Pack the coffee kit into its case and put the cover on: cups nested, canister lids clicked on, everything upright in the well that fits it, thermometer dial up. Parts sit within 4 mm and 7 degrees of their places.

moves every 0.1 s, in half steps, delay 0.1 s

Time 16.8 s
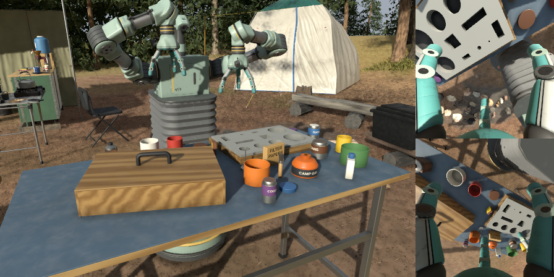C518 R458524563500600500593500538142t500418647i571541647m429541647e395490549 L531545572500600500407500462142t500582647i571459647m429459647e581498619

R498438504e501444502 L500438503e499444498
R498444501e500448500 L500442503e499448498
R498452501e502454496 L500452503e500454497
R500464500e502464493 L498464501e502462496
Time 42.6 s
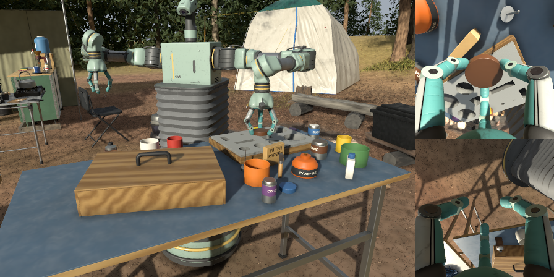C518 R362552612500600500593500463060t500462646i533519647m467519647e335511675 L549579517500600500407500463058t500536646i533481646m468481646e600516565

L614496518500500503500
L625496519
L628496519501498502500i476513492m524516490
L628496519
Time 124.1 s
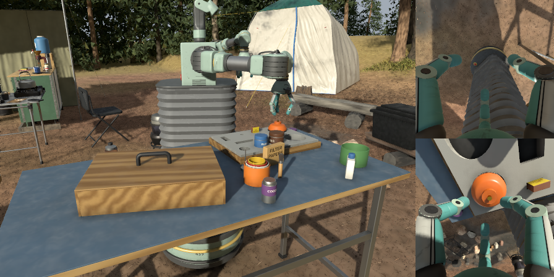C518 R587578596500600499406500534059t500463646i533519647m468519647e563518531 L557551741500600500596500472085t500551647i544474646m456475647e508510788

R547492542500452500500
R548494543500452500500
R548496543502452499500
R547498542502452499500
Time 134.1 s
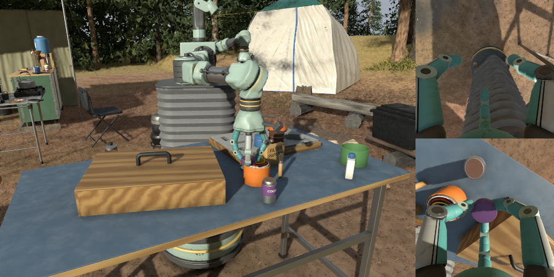C518 R529579447500600500406500466038t500472646i523513646m476513646e481519499 L557551741500600501596500472085t500551647i544474646m456475647e508509788

hold
hold
B499500501
B494497505
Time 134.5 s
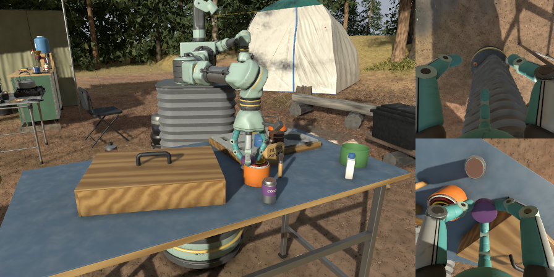C518 R529579447500600500406500466038t500472646i523513646m476513646e481519499 L557551741500600501596500473085t500551647i544474646m456475647e508509788

B484493514
B472487525
B461482535
B452477543
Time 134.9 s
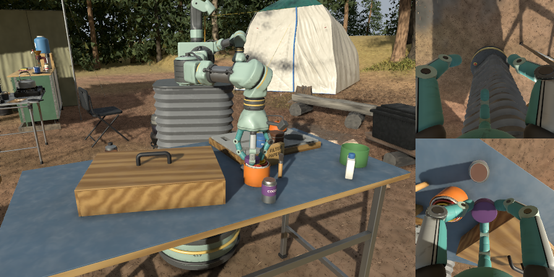C518 R531579447500600500408500461038t500472646i523513646m476513646e480519496 L546552741500600500597500477085t500551647i544474646m456475647e497510786

R495500497 B445474550
B440471554
B438470556
B438470556
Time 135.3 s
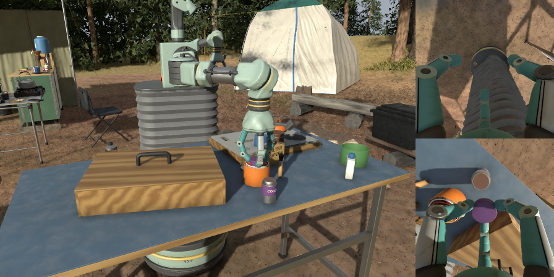C518 R536579443500600500415500447038t500472646i523513646m476513646e479519484 L503551736500600500600500493085t500551647i544474646m456475647e445510772

B441471554
B446474550
B453478543
B462482535
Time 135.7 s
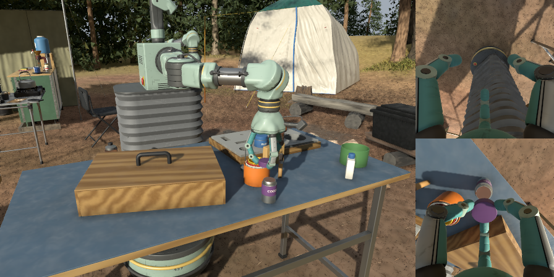C518 R542579441500600500424500436038t500472646i523513646m476513646e480519474 L468551726500600501600500507085t500551647i544474646m456475647e406509754

B473487524
B485493514
hold
hold
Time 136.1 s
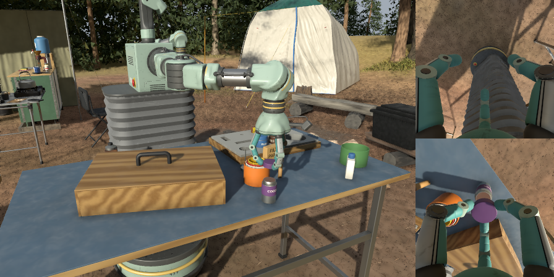C518 R544579440500600500427500432038t500472646i523513646m476513646e481519470 L456551722500600501599500512085t500551647i544474646m456475647e393510747

Rt500519491i478486488m522487489
hold
hold
hold
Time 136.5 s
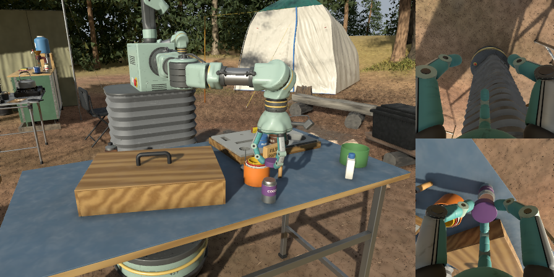C518 R545579441500600500427500432038t500472645i523513646m476513646e481519470 L457551723500600501599500512085t500551647i544474646m456475647e393509747

hold
hold
hold
R496510501
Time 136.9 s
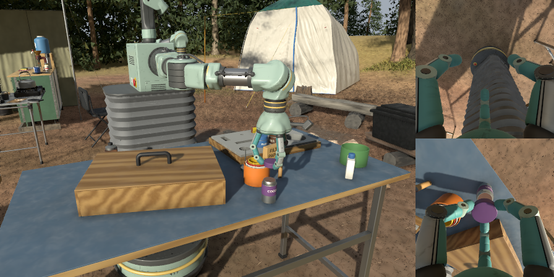C518 R545579441500600500427500432038t500472645i523513646m476513646e481519470 L457551722500600501599500512085t500551647i544474646m456475647e394509747

R493524501
R492532499500502497500
R493530501
R496520501
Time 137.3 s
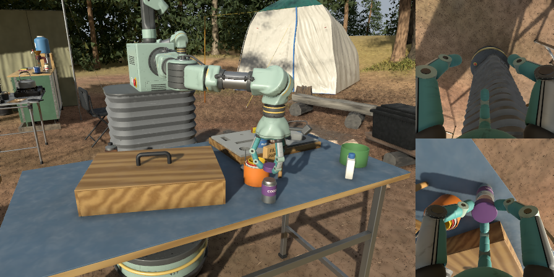C518 R544584441501600500426501433038t500472645i523513646m476513646e480520470 L457551722500600501599500512085t500551647i544474646m456475647e393509747

hold
hold
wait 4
R496496498
hold
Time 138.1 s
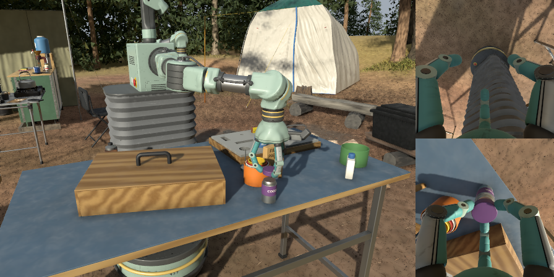C518 R544585441501600500426501433038t500472645i523513646m476513646e479520470 L457551722500600501599500512085t500551647i544474646m456475647e394509747

hold
hold
R497510503500500503500
R497522503
R497530503500500503500
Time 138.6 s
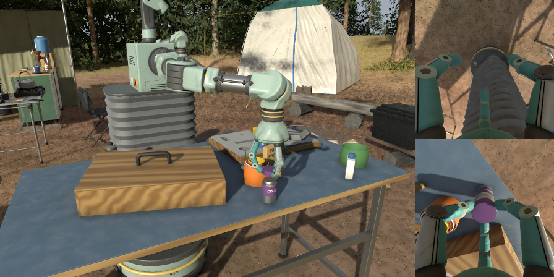C518 R544586441500600500426500433038t500472645i523513646m476513646e480521470 L457551722500600501599500512085t500551647i544474646m456475647e393509747

R497528500
R498524501
R498522501
R498522501
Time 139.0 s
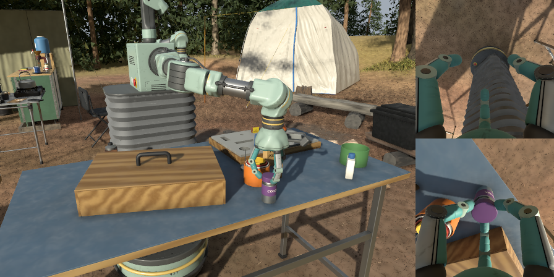C518 R544592441499600500426500433038t500472645i523513646m476513646e481521470 L457551722500600501599500512085t500551647i544474646m456475647e393509747

R497522503
R496518501
hold
Rt500517494i477486488
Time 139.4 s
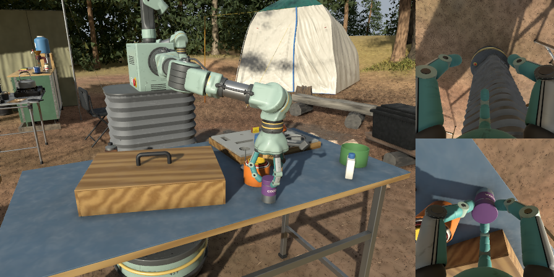C518 R544594441500600500426500433038t500473645i524514646m477513645e482521470 L457551723500600500599500512085t500551647i544474646m456475647e394509747

R497510500i476486488m522487489
R497498500
R497484500
R497468500e497498497
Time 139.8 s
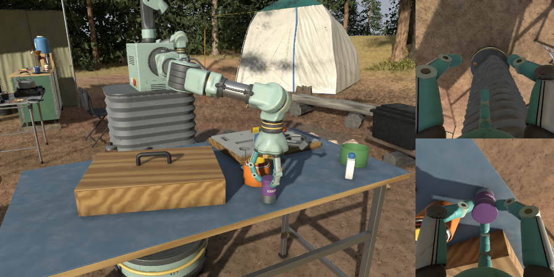C518 R544593441500600500426500433038t500472645i523514646m477513645e481521470 L457551723500600501599500512085t500551647i544474646m456475647e394510747

R497452500e495496497
R496440501e495492497
R496440501e500490497
R497456503e502490499
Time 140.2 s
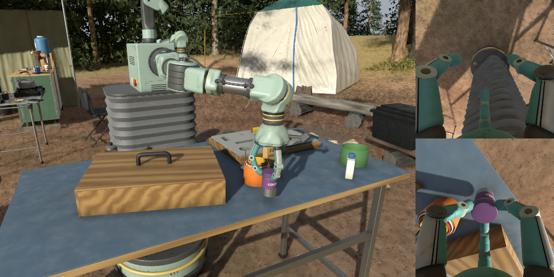C518 R543585441500600500426500433038t500472646i523514646m477513645e480520470 L457551722500600501599500512085t500551647i544474646m456475647e393510747

R498476501e503494500
Re501500502
hold
hold
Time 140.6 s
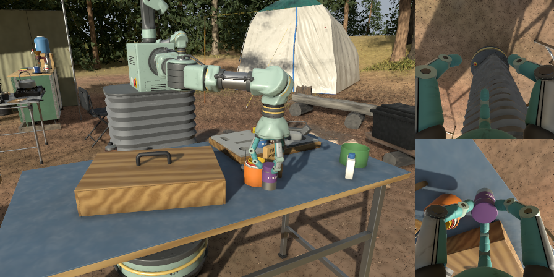C518 R544583441500600500426500433038t500472646i523514646m477513645e480520470 L457551722500600501599500512085t500551647i544474646m456475647e394509747

hold
hold
R498468501
R497436503
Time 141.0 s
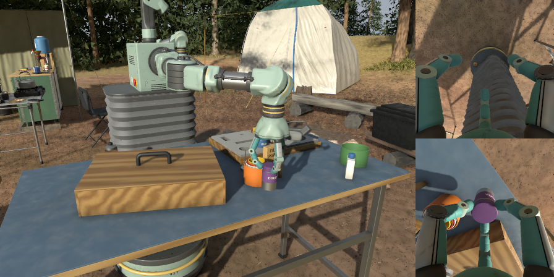C518 R543583441500600500426500433038t500472646i523514646m477513645e480520470 L457551722500600501599500512085t500551647i544474646m456475647e393509747

R498402513
R494390529500498500500
R491408563501492502500e483482496
R489436594504486502500e476494494
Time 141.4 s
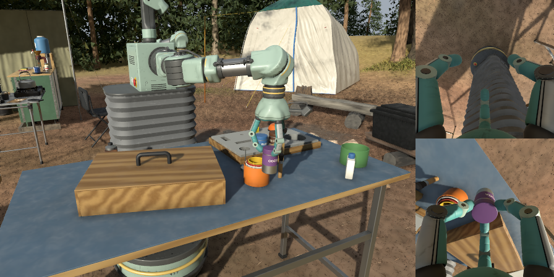C518 R543568443500600500426500432038t500472646i523514646m477513645e479516469 L457551722500600501599500512085t500551647i544474646m456475647e393509747

R490468620506482500500e475506492
R488484630506480500500e474508494
R486494634507480502500e480508496
R485498632507480502500t500519492i478486488e492508497
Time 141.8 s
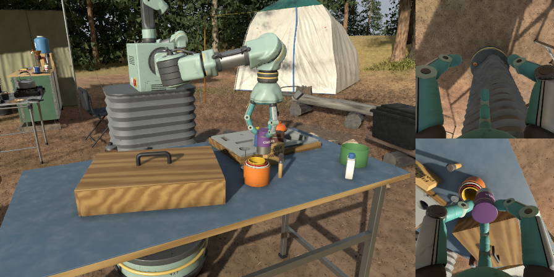C518 R542562466499600503435501424038t500472646i523514646m477513645e473516468 L457551722500600501599500512085t500551647i544474646m456475647e394509747

R485498632507482502500e501510502
R486498634508482501500e511512504
R487498635508482501500e521512506
R487498632508480501500e531508508
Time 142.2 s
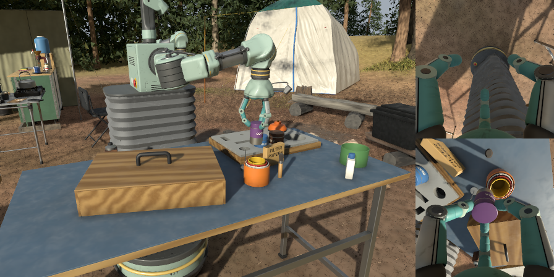C518 R539562488498600506443504418038t500472646i523513646m477513645e474518468 L457551722500600501599500512085t500551647i544474646m456475647e394510747

R487496632506480500500e536506508
R487498632506480500500e547502512
R486502631506480500500e553502515
R486510628507480502500
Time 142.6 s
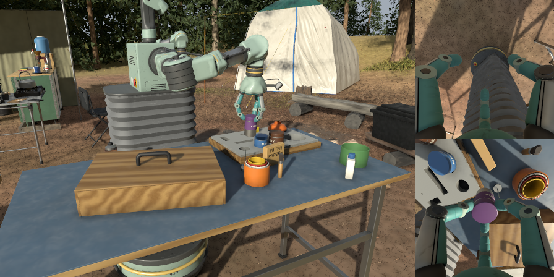C518 R538562511497600508454506412038t500472646i523513646m477513645e481519470 L457551722500600501599500512085t500551647i544474646m456475647e393509747

R488538605506484500500
R491568582506490500500
R492584546
R494578521
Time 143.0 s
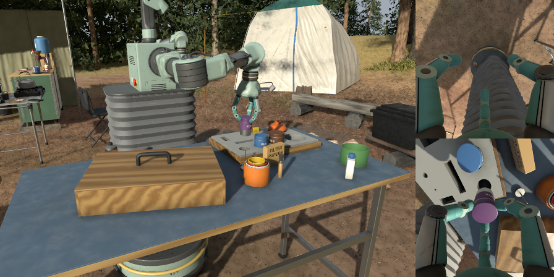C518 R536572527496599510460508409038t500472646i523513646m477513645e488519472 L457551723500600501599500512085t500551647i544474646m456475647e393509747

R495552504
hold
hold
hold
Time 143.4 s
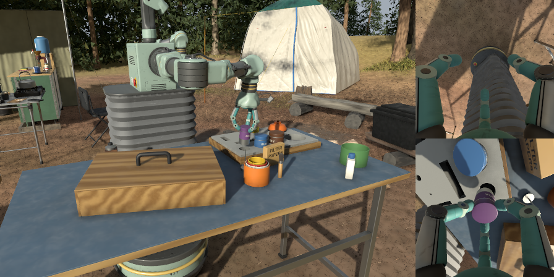C518 R536579527496599511460509409038t500472646i523513646m477513645e487519472 L457551722500600501599500512085t500551647i544474646m456475647e393509747

hold
hold
hold
R500498497
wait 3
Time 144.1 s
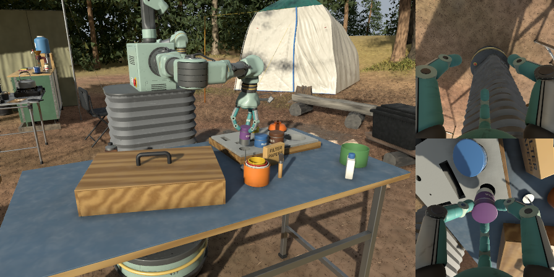C518 R536579527496599511460509409038t500472646i523513646m477513645e487519472 L457551722500600501599500512085t500551647i544474646m456475647e393509747

R498510501500498500500
R498522501499496498500
R500530500
R500524500
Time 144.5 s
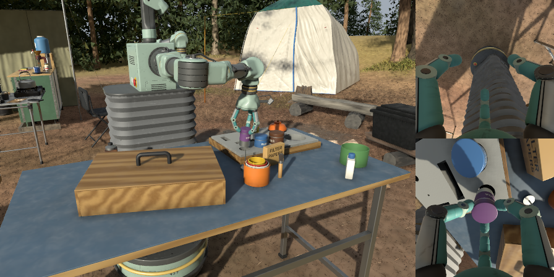C518 R536581527496599511461508408038t500472646i523513646m477513645e487519472 L457551722500600501599500512085t500551647i544474646m456475647e393509747

R500514497
R500504494
R500500494
R500498494
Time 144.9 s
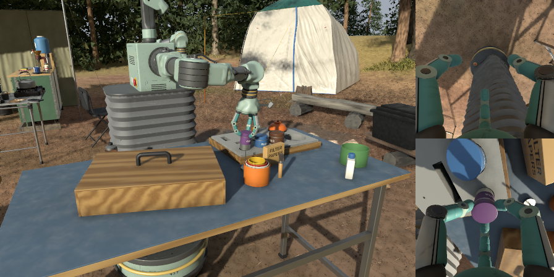C518 R537584526496599511462508408038t500472646i523513646m477513645e488519472 L457551722500600501599500512085t500551647i544474646m456475647e393509747

R497502500496500498500
R495506504492500497500
R494512511486500493500
R493518514486500493500
